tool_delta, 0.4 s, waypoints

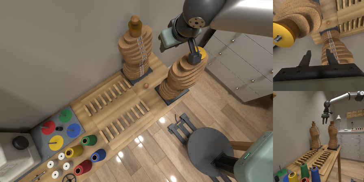R 118 393 319, -6 94 33, -93 7 -36, 48. Base. Camera 756, -2 94 34, 100 2 0

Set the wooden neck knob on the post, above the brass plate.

R531583638512487529500 B500500500
